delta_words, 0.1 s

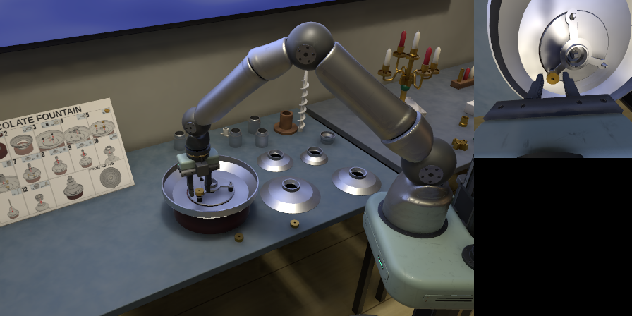R -102 755 997, -1 100 1, 93 0 37, 38. Base. Camera 874, 0 54 84, 100 -1 0

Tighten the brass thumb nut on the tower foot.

R right 0 ccw 27
